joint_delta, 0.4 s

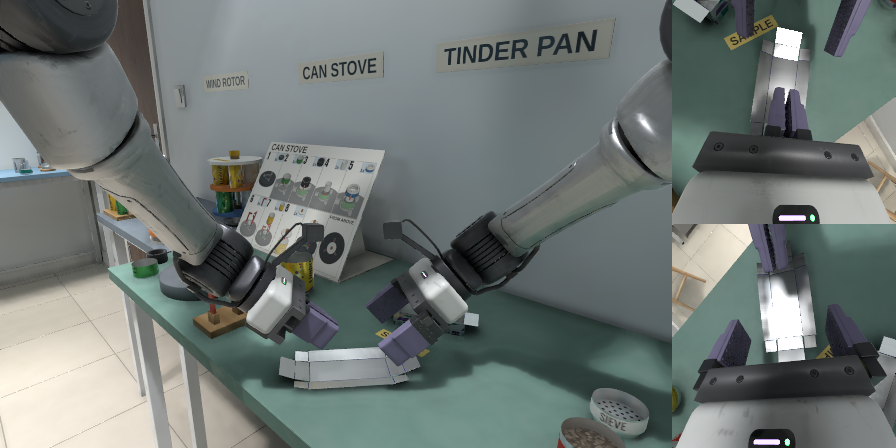R joints -35 7 -22 84 58 -51 65, 29 -28 63, -9 76 -64, 99 12 0, 94. L joints -42 1 -8 84 64 -50 56, 19 59 63, 10 -76 -64, -99 -13 -1, 4. Torso joints 655. Base. Camera -458 16 351, 96 5 -28, 5 -100 -1

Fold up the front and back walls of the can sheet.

R507496500484504504492500 L508496499484502504493503 B500500500
